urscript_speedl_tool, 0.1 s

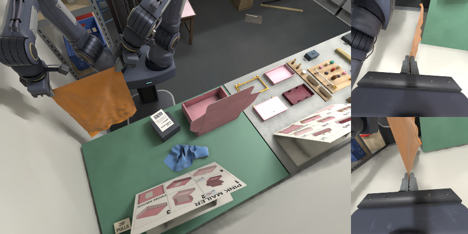R -483 540 381, -27 96 9, 26 16 -95, 2. L -245 539 493, -58 81 -7, 34 16 -93, 2. Base. Camera 1754, -3 89 45, 100 3 0

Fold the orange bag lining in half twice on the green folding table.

speedl(in_tool([0.009, -0.005, -0.007, 0.02, -0.03, 0.02]), a=5) # right
rq_move(247) # right
speedl(in_tool([0.000, 0.000, 0.000, 0.00, 0.00, 0.00]), a=5) # left
rq_move(245) # left
set_base([0.000, 0.000, 0.00])
